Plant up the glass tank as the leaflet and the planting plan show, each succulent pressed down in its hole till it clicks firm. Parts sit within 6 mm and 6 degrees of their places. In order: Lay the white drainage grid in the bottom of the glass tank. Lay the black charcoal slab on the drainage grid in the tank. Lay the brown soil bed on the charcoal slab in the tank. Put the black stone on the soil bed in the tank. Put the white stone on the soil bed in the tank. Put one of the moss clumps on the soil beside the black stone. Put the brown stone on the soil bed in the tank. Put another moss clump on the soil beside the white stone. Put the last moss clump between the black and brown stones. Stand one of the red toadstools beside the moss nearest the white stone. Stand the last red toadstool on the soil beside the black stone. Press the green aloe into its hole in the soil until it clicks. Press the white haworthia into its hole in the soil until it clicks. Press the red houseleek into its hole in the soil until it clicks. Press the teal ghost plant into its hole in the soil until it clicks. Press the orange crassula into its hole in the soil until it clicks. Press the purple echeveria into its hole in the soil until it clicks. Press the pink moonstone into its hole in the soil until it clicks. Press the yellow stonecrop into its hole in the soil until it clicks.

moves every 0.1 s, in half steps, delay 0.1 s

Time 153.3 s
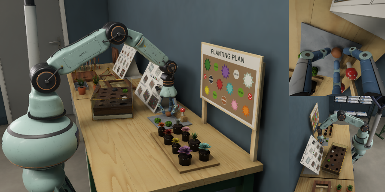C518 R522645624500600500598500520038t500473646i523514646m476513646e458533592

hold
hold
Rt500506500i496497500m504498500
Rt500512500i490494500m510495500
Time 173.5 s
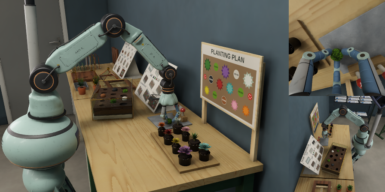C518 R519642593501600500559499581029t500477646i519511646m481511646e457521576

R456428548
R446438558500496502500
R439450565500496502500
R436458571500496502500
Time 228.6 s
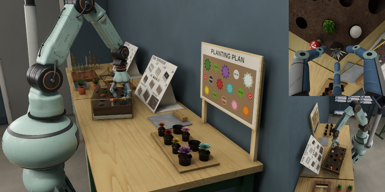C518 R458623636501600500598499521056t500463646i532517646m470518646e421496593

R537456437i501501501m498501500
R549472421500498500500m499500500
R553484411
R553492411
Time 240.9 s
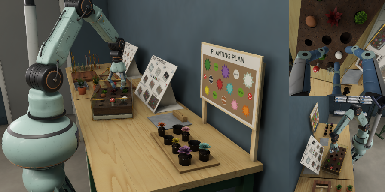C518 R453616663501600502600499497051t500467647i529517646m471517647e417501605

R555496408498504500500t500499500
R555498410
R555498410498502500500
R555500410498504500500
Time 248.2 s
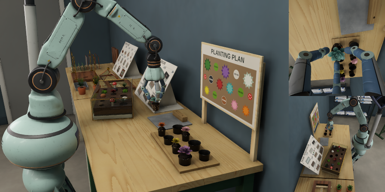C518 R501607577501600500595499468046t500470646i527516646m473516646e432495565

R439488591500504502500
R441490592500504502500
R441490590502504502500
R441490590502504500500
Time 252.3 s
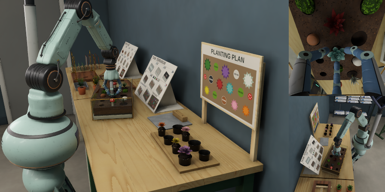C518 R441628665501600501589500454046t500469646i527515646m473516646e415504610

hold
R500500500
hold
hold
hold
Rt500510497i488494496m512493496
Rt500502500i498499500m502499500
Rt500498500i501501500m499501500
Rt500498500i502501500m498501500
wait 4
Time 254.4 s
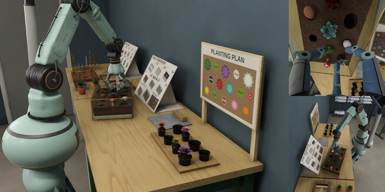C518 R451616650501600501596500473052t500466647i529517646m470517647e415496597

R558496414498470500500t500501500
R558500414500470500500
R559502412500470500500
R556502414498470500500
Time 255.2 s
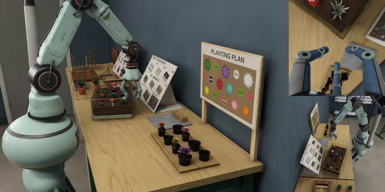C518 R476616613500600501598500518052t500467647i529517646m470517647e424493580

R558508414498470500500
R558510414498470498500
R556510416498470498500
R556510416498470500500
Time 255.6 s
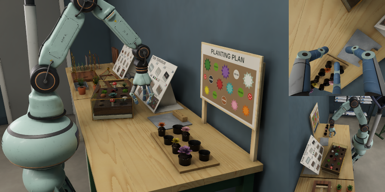C518 R489618594500600501592499540051t500467647i529517646m471517647e430495574

R556510416498470500500
R556512414498470498500
R556514418498472498500
R551516423498474500500i499499500
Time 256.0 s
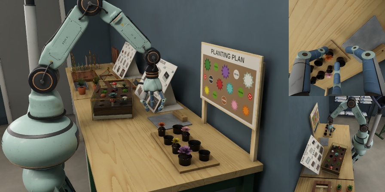C518 R501620576500600500580499559051t500467647i529517646m471517647e438499567

R540516442498478500500
R527512460500484498500
R513506480
hold
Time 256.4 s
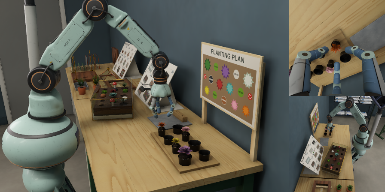C518 R509623564500600501571499570050t500467647i528516646m471517647e444503561

R500500500498500500500
R500500502
hold
hold
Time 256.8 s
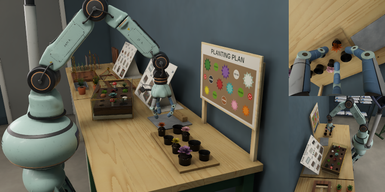C518 R509623564500600500571500570050t500467647i528516646m471517647e444504561

hold
R498516500
R498530500
R498536500
R500534500
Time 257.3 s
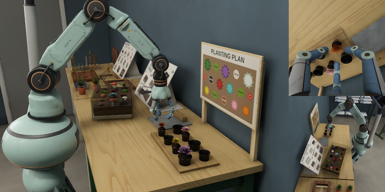C518 R509627564500600500571500570050t500467647i528516646m471517647e446505561

R498532500
R500528500
R500516500
R500504500
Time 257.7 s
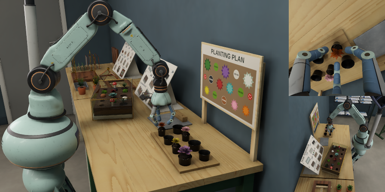C518 R509634564500600500571500570050t500467647i528516646m471517647e449508561

hold
Rt500512500i490495500m510494500
Rt500504499i496498499m505497499
Rt500504500i497498500m503498500
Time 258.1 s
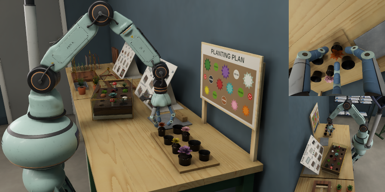C518 R509634564500600500571500570047t500468647i527516647m472516647e450509561

Rt500504498i495497498m506496497
Rt500511496i487493495m513492494
Rt500517494i480489491m520488491
Rt500516494i480489491
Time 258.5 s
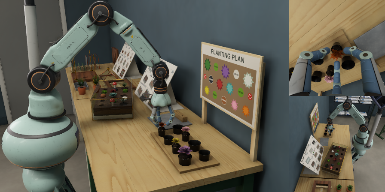C518 R509634564500600500571500570041t500472646i525514646m475515646e450509561

hold
hold
R500480500
R500458500
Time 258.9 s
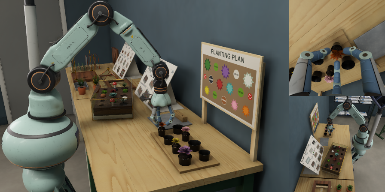C518 R509634564500600500571500570039t500473646i524514646m476514646e450509561

R493446505
R486442514500502500500
R465442531500504500500
R446442548500504500500
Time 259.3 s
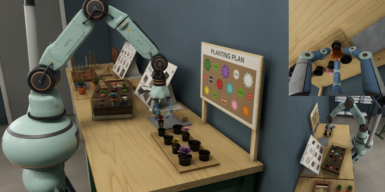C518 R507624565501600500571500570039t500473646i524514646m476514646e443503561

R434448560500506500500
R429456563500506502500
R429464563500504502500
R429468565502504502500
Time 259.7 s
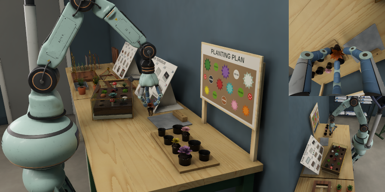C518 R494613577501600499574499567039t500473646i524514646m476514646e429493566

R426470567502506502500
R424474569502506502500
R422478570502504500500
R422480570500504500500
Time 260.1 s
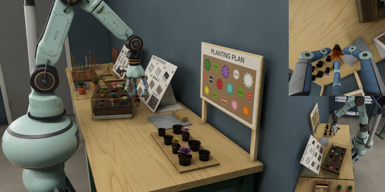C518 R478606591501600500577499564039t500473646i524514646m476514646e416487568

R422482570500506502500
R424488569502506502500
R422492570502504502500
R422494570502504502500
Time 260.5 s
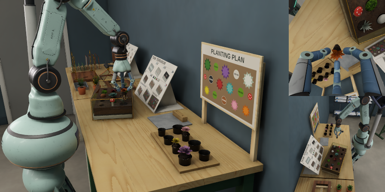C518 R461603606502600499579499561039t500473646i524514646m476514646e406484569

R422500570502506502500
R422506570502506502500
R422518570502504502500
R426528567502504502500
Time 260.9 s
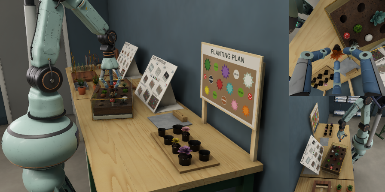C518 R443602621501600500581499558039t500473646i524514646m476514646e401483571

R436544560502506502500
R447558550502506502500
R467558531
R484548514502502500500
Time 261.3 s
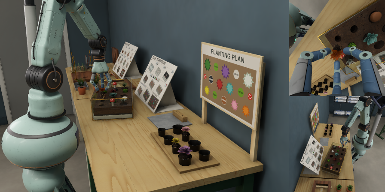C518 R429611633501600500584499555039t500473646i524514646m476514646e402485581

R495528503
hold
hold
hold
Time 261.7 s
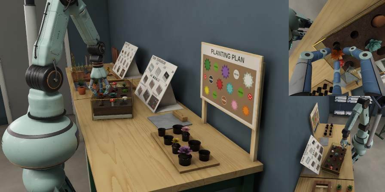C518 R427618635501600500584499554039t500473646i524514646m476514646e404487586

R500514500
R500528500
R500532502
R500532500
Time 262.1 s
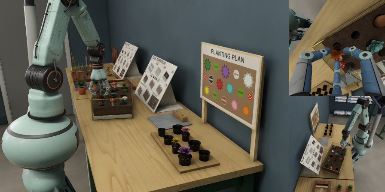C518 R427620635501600501584499554039t500473646i524514646m476514646e405488588

R500530500
R500528500
R500524500
R500518500
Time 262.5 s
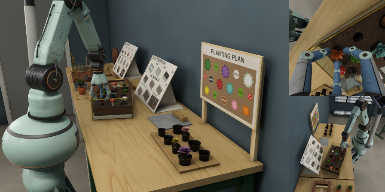C518 R427627635501600500584499554039t500473646i524514646m476514646e408491593

R500516500
R500520500
R502522500
hold
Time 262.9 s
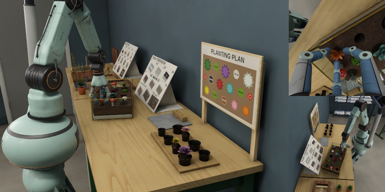C518 R427629635501600501584499554039t500473646i524513645m476514646e409492595

R500512500
R500502500
R500496500
R498494500
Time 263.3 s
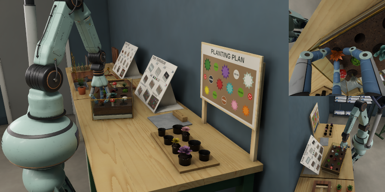C518 R427629635501600501584499554039t500472646i523513645m476513646e409492595

R498494500
hold
R500494500
Rm520489491
R500500500
hold
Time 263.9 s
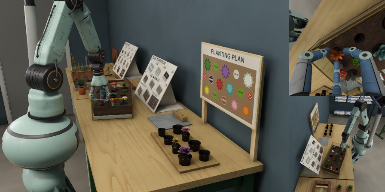C518 R427629635501600501584499554039t500473646i523514646m476514646e409492594

hold
hold
R500500500
hold
hold
hold
Ri483489492m519489492
Rt500507498i492495497m509495497
Rt500499500i500500501m500500501
Rt500498500i502501500m498501500
Rt500498500
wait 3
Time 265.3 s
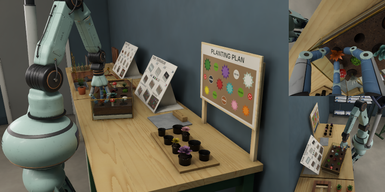C518 R427629635501600501584499554044t500470647i525515646m473515646e409492594

R498474500
R501448496t500499499
R516440478500502500500
R533448457500504500500t500499500i502501500m499501500
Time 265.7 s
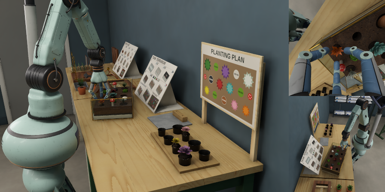C518 R428622634501600501584499554044t500469646i525515646m473515646e406490590

R547460437500504500500
R557470424500504500500t500498500i503501500m498502500
R562480419498504500500t500499500m499501500
R562486417498506500500t500498500i502501500m499501500
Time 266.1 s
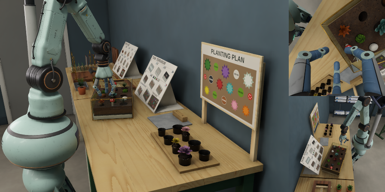C518 R438613620500600501586499552048t500468646i527516646m472516646e404485577

R562490417498506500500
R562494415m499501500
R562496415498504498500
R564498415498506498500t500499500i501501500m499501500
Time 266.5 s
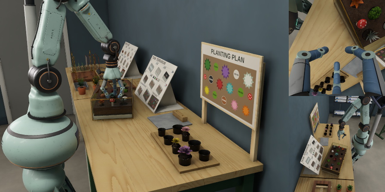C518 R451612602500600501587500549050t500467646i529516646m471517646e405484570

R564500415
R564502415496504499500t500498500m499501500
R562502415496506499500
R562502415i501501500m499500500
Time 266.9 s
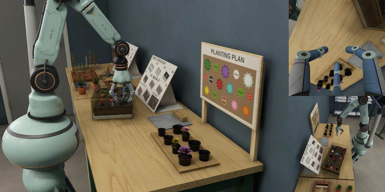C518 R465611584500600501589500545053t500465646i530517646m471517647e410484566

R565504413498504498500m499500500
R564506415498506498500t500499500i501501500m499500500
R564506415
R562508415498504500500t500499500i501500500m499501500
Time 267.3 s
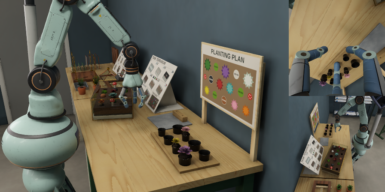C518 R478612566500600501591499542055t500464646i531518646m470518647e417487561

R563510413498506500500m499501500
R562510415t500499500i502501500m498501500
R564510415498504498500
R564510415498506498500t500499500
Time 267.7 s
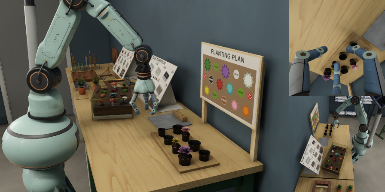C518 R492613548500600501592500539057t500463646i532518646m468518647e428492555

R562512415498506500500
R562512417498504500500t500499500m499501500
R562514417498504498500t500499500
R562514415498504498500t500498500i501501500m499501500
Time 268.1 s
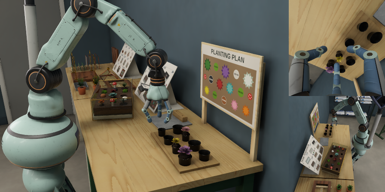C518 R506615530500600501593500536059t500462646i533519646m467519647e438499547

R562516417498504500500
R560518418498504500500m499500500
R557520420498506498500i501500500
R555520426m499500500
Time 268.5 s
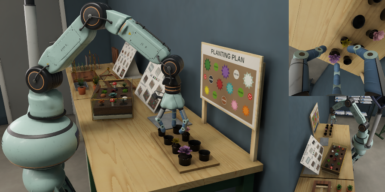C518 R519619512500600500594500533062t500461646i533520646m467519647e449510537

R541522444498504498500
R528522464
R515514482
hold
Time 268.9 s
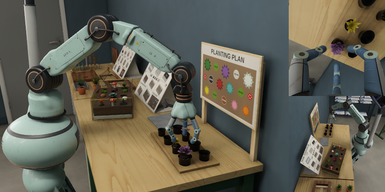C518 R527623501500600500595500530062t500461646i534519646m466519647e455521530

R498500500500500500500
hold
hold
R502516502
R503530505
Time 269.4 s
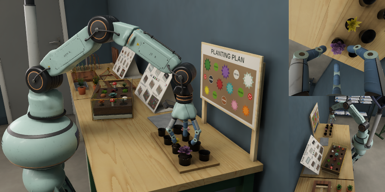C518 R527623500500600500595500530062t500461646i534519646m466520647e456522530

R504536503
R502534500
R500532500
R500528502
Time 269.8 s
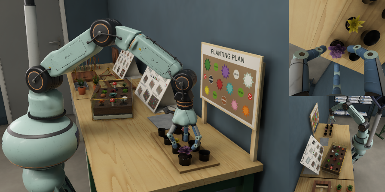C518 R528630501500600500595500530062t500461646i534519646m466520647e458526529

R500516502
hold
hold
Rt500505500i495498500m505497500
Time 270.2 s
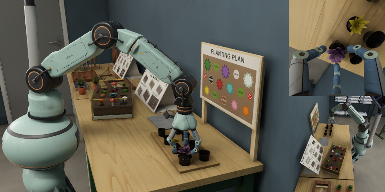C518 R528634501500600500595500530062t500461646i534519646m466520647e459527529

Rt500501500i499499500m502499500
Rt500506499i492496499m508495498
Rt500511497i486492496m515492495
Rt500516496i480489493m520489493
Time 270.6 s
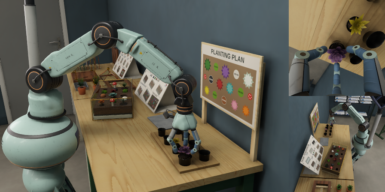C518 R528634501500600500595500530056t500464646i531518646m469518646e459527529

hold
Rt500514496
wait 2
R500478498
R500454500
R496440510
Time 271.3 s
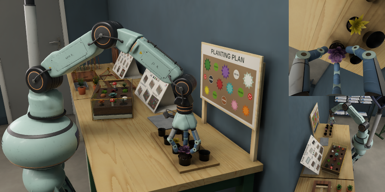C518 R528633501500600500595500530053t500466646i530517646m470517646e459527529

R490438523500502500500
R480442549500504500500
R469446576500504500500
R463452589500504502500
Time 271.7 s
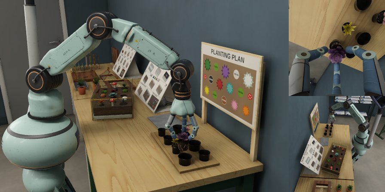C518 R526620506501600500596499529053t500466646i530517646m470517646e453517533

R462460595500504502500
R462466597502504502500
R460470599502504500500
R459474601502504500500
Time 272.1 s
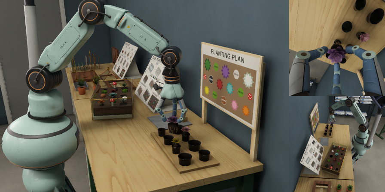C518 R517611526501600499597500526053t500466646i530517646m470517646e445505544

R459478601502504502500
R461480601500504502500
R462482599500504500500
R459482601502504500500
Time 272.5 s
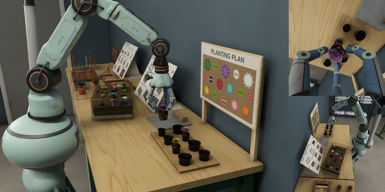C518 R508606548501600499597499523053t500466646i530517646m470517646e436497555

R459484601502504502500
R460486599502504502500
R459488601502504500500
R459488603502504500500
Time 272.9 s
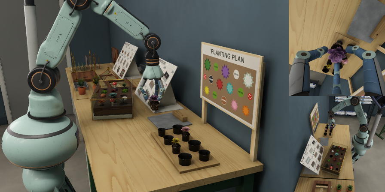C518 R499603570501600499598499520053t500466646i530517646m470517646e428492563

R459490603502504500500
R461492601502504502500
R461494601502504502500
R461496603502504500500
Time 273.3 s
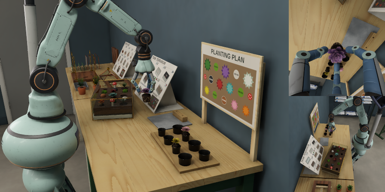C518 R490600592501600499599499517053t500466646i530517646m470517646e422490569

R459496603502504500500
R459498601502504500500
R459500603502504500500
R459502603502504500500
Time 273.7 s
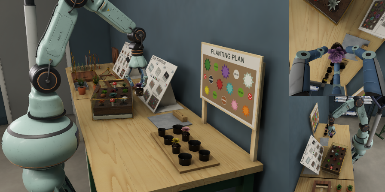C518 R481600614501600500599499514053t500466646i530517646m470517646e419490576

R459504601502504502500
R459506601502504502500
R459508601502504500500
R462512599
